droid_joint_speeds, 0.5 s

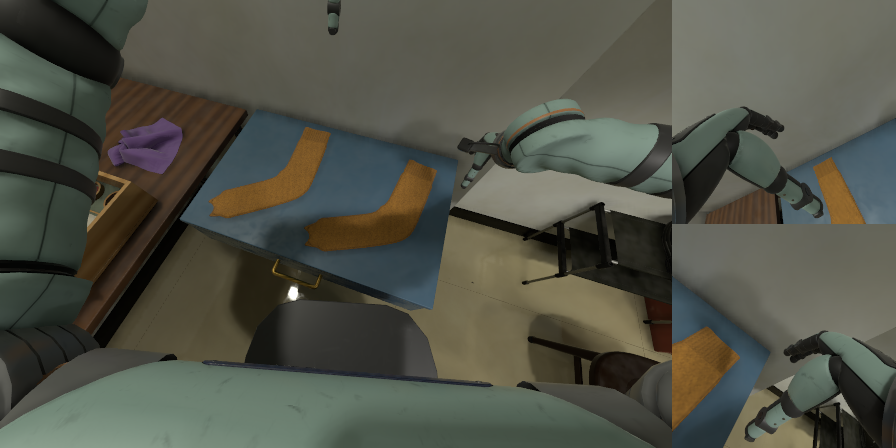R joints 69 79 -64 128 76 -94 124, 492 -265 886, 1 7 -100, 92 -39 -2, 81, tips 13 -10 103, 18 89 104, 3 90 105. L joints 103 37 -45 93 114 -139 119, 547 31 1135, 0 0 -100, -100 0 0, 81, tips 13 10 103, 18 -89 104, 3 -90 105. Torso joints 192. Base. Head 4 55. Camera 161 4 1287, 40 4 -91, 6 -100 -1

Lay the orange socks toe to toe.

[0.20, -0.17, -0.09, -0.01, 0.14, -0.25, 0.08, 0.00, 0.000, 0.000, 0.000, 0.000, 0.000, 0.000, 0.000, 0.000, 0.000, 0.02, 0.00, 0.00, 0.00, 0.01, -0.01, 0.01, 0.00, 0.000, 0.000, 0.000, 0.000, 0.000, 0.000, 0.000, 0.000, 0.000, -0.003, 0.000, 0.000, 0.000, 0.00, 0.00]
